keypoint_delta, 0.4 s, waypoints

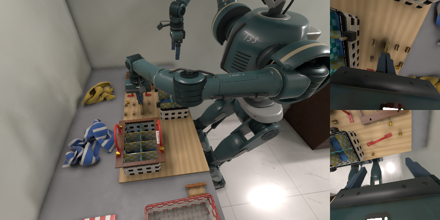R 58 409 850, 0 100 0, -14 0 99, 110. L -120 530 575, 0 100 -1, -99 0 -13, 2. Base. Camera 614, 0 72 70, 100 0 0

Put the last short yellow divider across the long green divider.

R500500500 L527402508504500508495500496
